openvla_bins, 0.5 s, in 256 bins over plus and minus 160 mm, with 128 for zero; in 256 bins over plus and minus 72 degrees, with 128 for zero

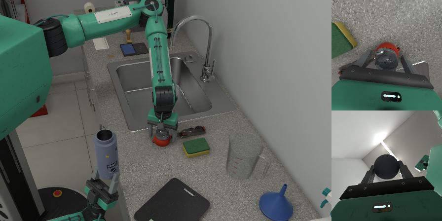R -184 188 1063, 31 -88 -36, -74 -46 49, 67. L -14 104 1354, -3 74 67, -96 -21 19, 88. Camera 1911, 4 -75 -66

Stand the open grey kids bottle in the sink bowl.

128 128 128 128 128 128 132 114 89 70 122 123 123 211
